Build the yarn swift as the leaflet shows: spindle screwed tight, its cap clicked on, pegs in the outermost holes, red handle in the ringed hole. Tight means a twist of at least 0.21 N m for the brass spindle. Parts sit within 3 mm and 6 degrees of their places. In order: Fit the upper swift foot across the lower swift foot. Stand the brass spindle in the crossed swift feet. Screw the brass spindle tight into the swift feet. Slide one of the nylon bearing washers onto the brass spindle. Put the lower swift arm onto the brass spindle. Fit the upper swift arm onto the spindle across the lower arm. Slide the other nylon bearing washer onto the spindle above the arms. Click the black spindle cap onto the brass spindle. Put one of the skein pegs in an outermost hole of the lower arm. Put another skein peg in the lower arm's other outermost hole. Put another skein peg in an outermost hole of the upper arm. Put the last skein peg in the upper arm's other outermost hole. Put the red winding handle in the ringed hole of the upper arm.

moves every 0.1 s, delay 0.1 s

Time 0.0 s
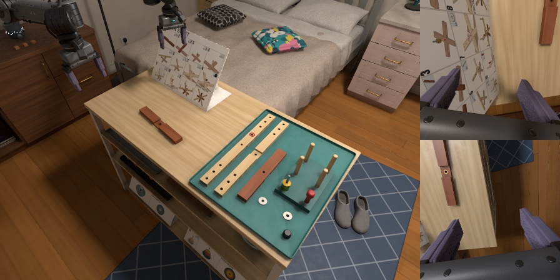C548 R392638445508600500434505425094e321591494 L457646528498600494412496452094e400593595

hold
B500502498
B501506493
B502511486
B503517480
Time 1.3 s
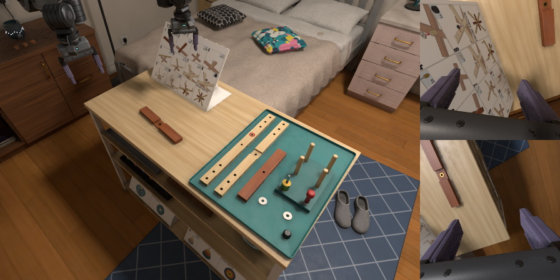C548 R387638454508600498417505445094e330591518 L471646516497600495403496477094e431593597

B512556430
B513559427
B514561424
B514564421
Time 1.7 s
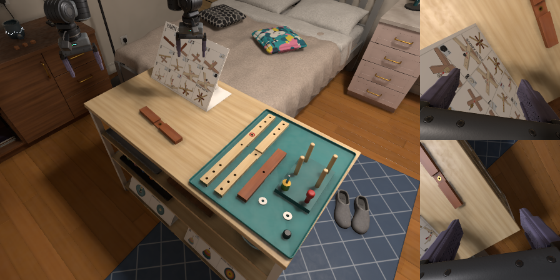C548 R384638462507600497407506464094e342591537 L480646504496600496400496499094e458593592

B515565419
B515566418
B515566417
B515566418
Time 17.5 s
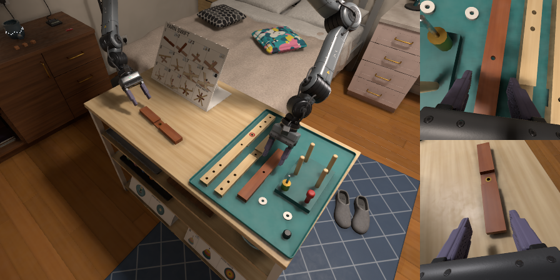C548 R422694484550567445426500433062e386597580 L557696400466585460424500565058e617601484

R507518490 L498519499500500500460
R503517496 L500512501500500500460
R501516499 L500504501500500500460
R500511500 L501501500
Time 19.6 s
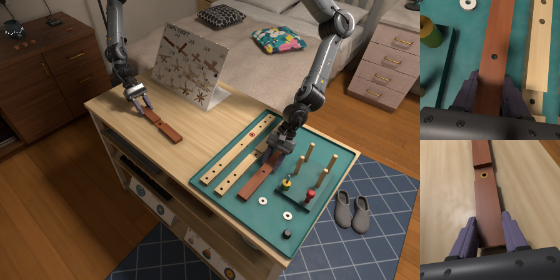C548 R426704480550567445426500433040e392603572 L556703399466585460424500565039e614604482

L479477512
L467486518
L458495523500501500500e492512508
L454501525500502500500e487517509
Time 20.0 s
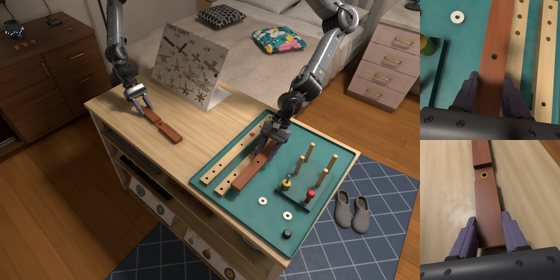C548 R426704479550567445426500433040e392603572 L548693404466585460424500565039e616602485

L455502526e486518509
L456502526499502501500e485517508
L455502526e484517508
L456502526500502501500e481518507
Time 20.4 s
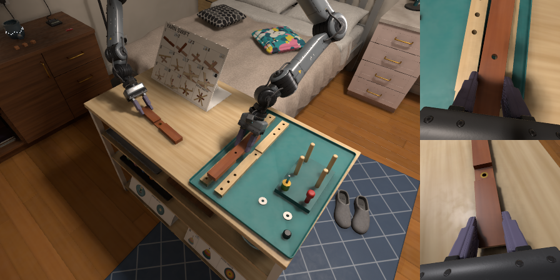C548 R426704480550567445426500433040e392603572 L528694416465585461426501567039e610610489

L455501527500502501500e480518507
L456500527500502500500e479517506
L456499527500502500500e478517505
L456499527500502500500e477516504
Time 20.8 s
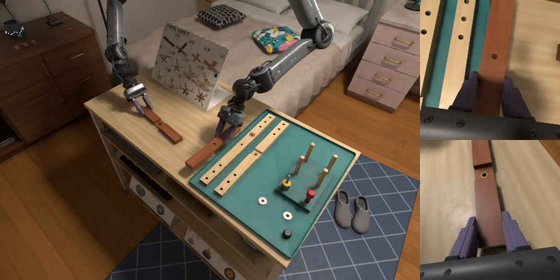C548 R426704480550567445426500433040e392603572 L508695427464585462428500569039e601618491

L456498527499502501500e476515502
L456497527499502501500e476513498
L457498527500502500500e476510486
L456499527500502500500e474508476
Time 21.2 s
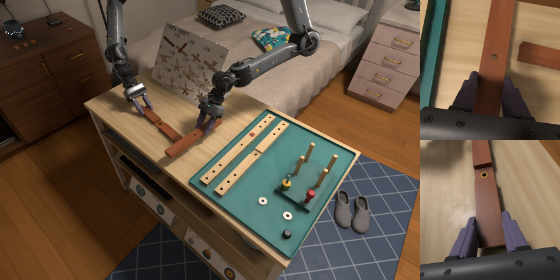C548 R426704480550567445426500433040e392603572 L488694440463585463430500571039e590625492

L457501527500502500500e471508475
L458504528500502500500e467508476
L460507526500502501500e464508485
L467508520
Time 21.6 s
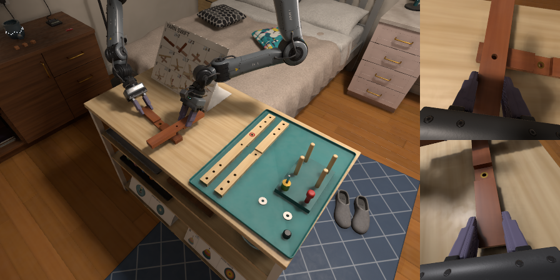C548 R426704480550567445426500433040e392603572 L469695452462585464432501573039e577629482

L477508515
L488505507500501500500
hold
hold
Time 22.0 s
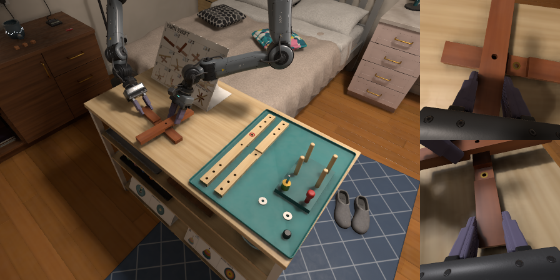C548 R426704480550567445426500433040e392603572 L458698458461585464433500574039e567631481

hold
L496500508500499502500
L492500517501499504500
L489500522501500504500
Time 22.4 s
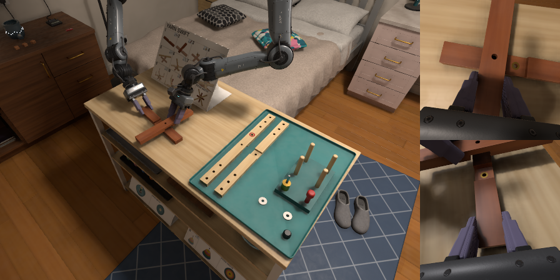C548 R426704479550567445426500433040e392603572 L458698460460585465433499574039e566631481

L489501521500500504500
L490504517500500504500
L494506513501500503500
L497505507e499502508
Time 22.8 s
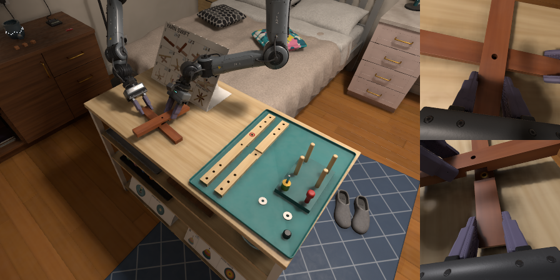C548 R426704480550567445426500433040e392603572 L453699468456583465433495574039e564632483

L499504502500500501500
L501502499
hold
L502500498
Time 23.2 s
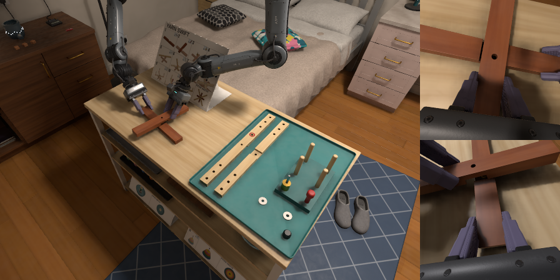C548 R426704480550567445426500433040e392603572 L452701470454582466433493574039e563633486

L502500498
L501501498499500499500
L500503499498500498500
L500505500497499498500
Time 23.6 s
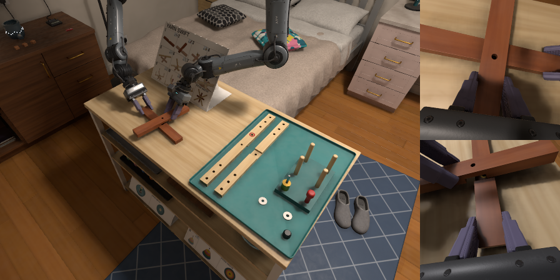C548 R426704479550567445426500433040e392603572 L453701470454582466433494574039e564632485

L500506500496499497500e490500493
L499504499497500497500e490499489
L497501497e493498491
L496501498e495499495
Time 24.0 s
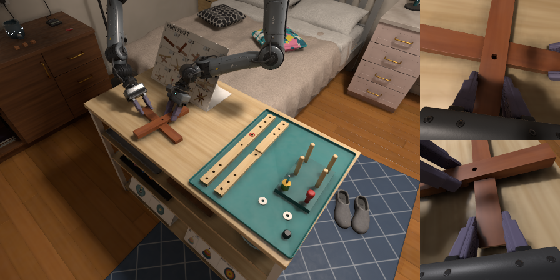C548 R426704479550567445426500433040e392603572 L453703469458582461432500574039e560632482

L495501498e495500499
L494501497
L495500497
L496500497
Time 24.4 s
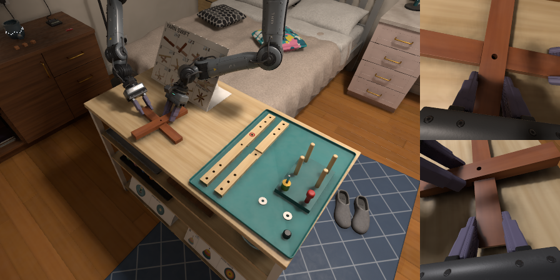C548 R426704479550567445426500433040e392603572 L451703468458582461432500573039e558632481

L497501497
L498501499501500499500
L499501499
L499500500500500500500
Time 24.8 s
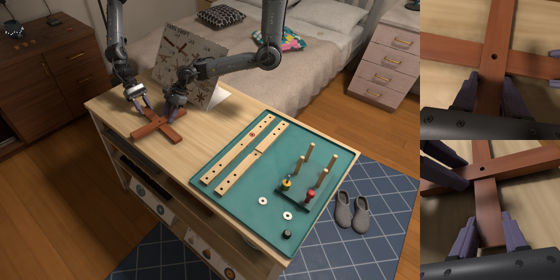C548 R426704479550567445426500433040e392603572 L450704467459583462433500574039e557632481

hold
hold
L500501500501500499500
L501502500
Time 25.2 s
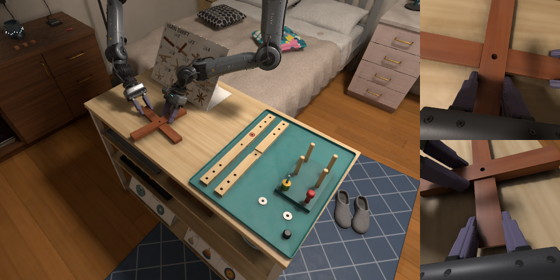C548 R426704479550567445426500433040e392603572 L450704467460583463433500574039e557632481

L501503501501500499500
L502503501501500499500
hold
L501501500500500500500
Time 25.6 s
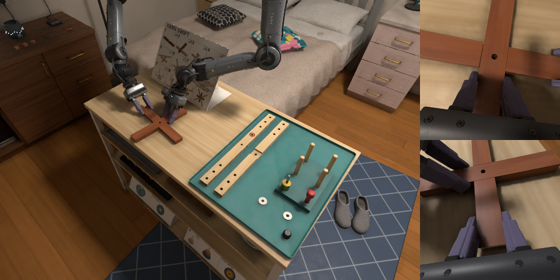C548 R426704480550567445426500433040e392603572 L450705467461585464433500574039e556632482

L500501500
hold
L500501500500500500515
hold
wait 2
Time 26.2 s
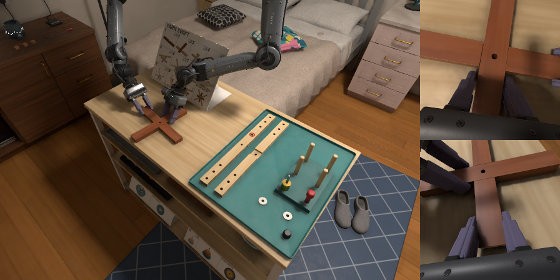C548 R426704480550567445426500433040e392603572 L450705467461585464433500574053e556632482

hold
hold
L502488501
L506476500
L519476490501497500500
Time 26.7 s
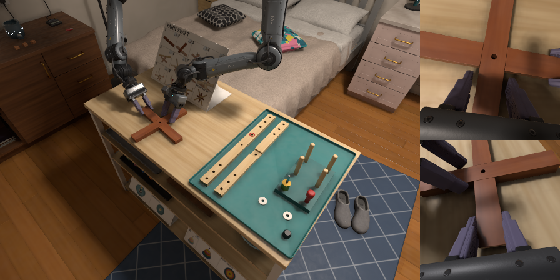C548 R426704480550567445426500433040e392603572 L451702468461585464433500574054e557632481

L534484478503493499500e533495497
L543492471504490499500e539494505
L545497468505489499500e538494510
L545499467506487499500e534494515
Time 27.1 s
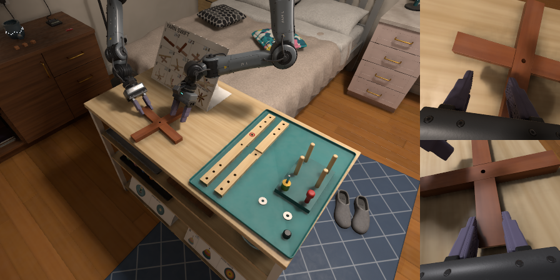C548 R426704480550567445426500433040e392603572 L466695458466587465425497566054e570630480

L545499466506486500500e528495521
L544499466506485500500e521497527
L543498466506484499494e512500531
L543497465507484499500
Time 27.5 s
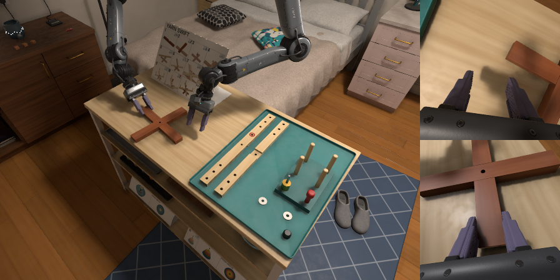C548 R426704480550567445426500433040e392603572 L486695443474591467412492547054e583628489

L544496464507483499500
L544495465507483499500e480507532
L544494465507483499500e467509528
L543493465507482498500e459510518
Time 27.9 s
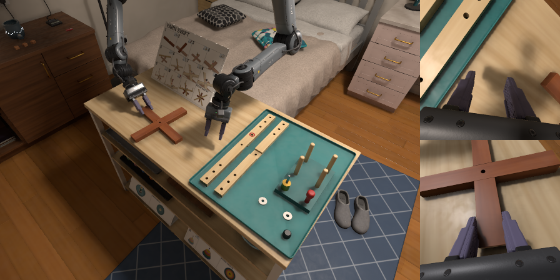C548 R426704480550567445426500433040e392603572 L505693428483594471403489523048e579630505

L542491464507482498500
L541490464507482499500
L542489464507482499500
L541488464507483498500
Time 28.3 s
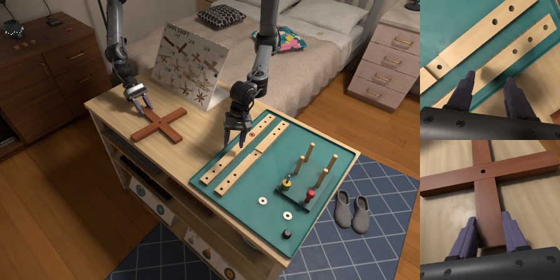C548 R426704480550567445426500433040e392603572 L524689413491597479401490494048e559634509

L540486463507484498500
L540485463506484499500
L540485463506484499500
L540485463506485498500
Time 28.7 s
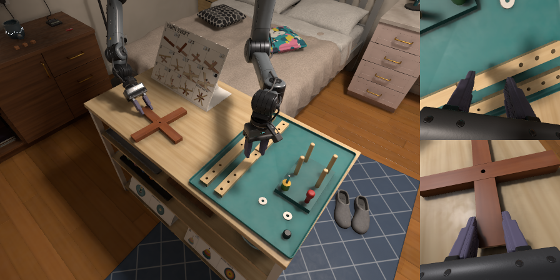C548 R426704480550567445426500433040e392603572 L542684398496599488405493469048e547635494

L540486462506486498500
L540490463505487499500
L538494464504488499500
L529504473504490499500
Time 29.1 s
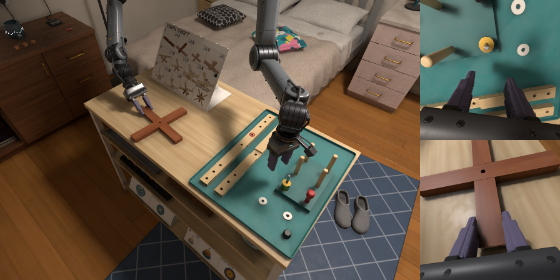C548 R426704480550567445426500433040e392603572 L559680381499600497414498450048e550630474

L519511482503493499500
L509510492
hold
hold
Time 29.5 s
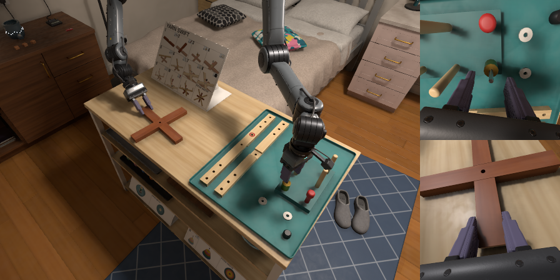C548 R426704479550567445426500433040e392603572 L567683375500600501418501442048e557626463

hold
L499510500
L499520499
L499524499
